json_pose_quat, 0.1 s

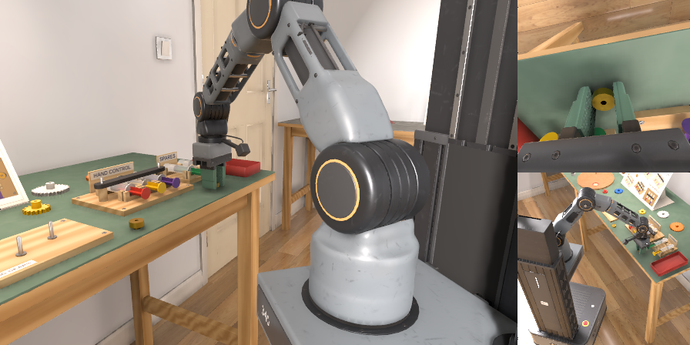R 185 -478 16, -1 0 -100, 70 72 0, 25. Base. Camera 325 390 259, -28 -93 -24, -96 28 1
{"arm": {"position": [0.185, -0.478, 0.016], "rotation": [0.003, -0.377, -0.926, 0.000], "gripper": 0.025}, "base": [0.000, 0.000, 0.000]}

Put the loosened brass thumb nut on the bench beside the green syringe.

{"arm": {"rotation": [0.004, -0.377, -0.926, 0.000], "gripper": 0.041}}
